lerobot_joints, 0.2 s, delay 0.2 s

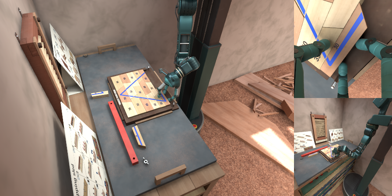R joints -70 13 119 -56 -94 -135, 347 307 64, 38 0 -92, -92 0 -38, 52, tips 0 -34 153, 30 17 153, -30 17 153. Torso joints 665. Base. Camera 752 1001 872, -27 -64 -72, -92 38 1
{"j1.pos": -69.5, "j2.pos": 12.6, "j3.pos": 118.8, "j4.pos": -56.4, "j5.pos": -94.3, "j6.pos": -135.3, "grip.pos": 35, "thumb_x.pos": 0.0, "thumb_y.pos": -34.4, "thumb_z.pos": 152.8, "index_x.pos": 29.9, "index_y.pos": 17.3, "index_z.pos": 152.9, "middle_x.pos": -29.6, "middle_y.pos": 17.1, "middle_z.pos": 152.7, "t1.pos": 664.6, "forward.pos": 0.0, "left.pos": 0.0, "turn_left.pos": 0.0}

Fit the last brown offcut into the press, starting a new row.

{"j1.pos": -70.1, "j2.pos": 13.7, "j3.pos": 120.3, "j4.pos": -56.3, "j5.pos": -96.9, "j6.pos": -137.3, "grip.pos": 35, "thumb_x.pos": 0.0, "thumb_y.pos": -33.8, "thumb_z.pos": 152.8, "index_x.pos": 29.3, "index_y.pos": 17.0, "index_z.pos": 152.4, "middle_x.pos": -29.1, "middle_y.pos": 17.4, "middle_z.pos": 152.7, "t1.pos": 664.7, "forward.pos": 0.1, "left.pos": 0.0, "turn_left.pos": 0.0}
